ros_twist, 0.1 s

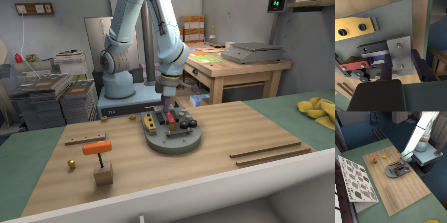R 430 164 66, 0 -17 -98, -100 0 0, 39. Camera 1021 46 349, -88 19 -44, 23 97 -4

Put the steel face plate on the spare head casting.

twist: {linear: {x: 0.000, y: 0.000, z: -0.003}, angular: {x: 0.00, y: 0.00, z: 0.00}}
gripper: {position: 0.049}
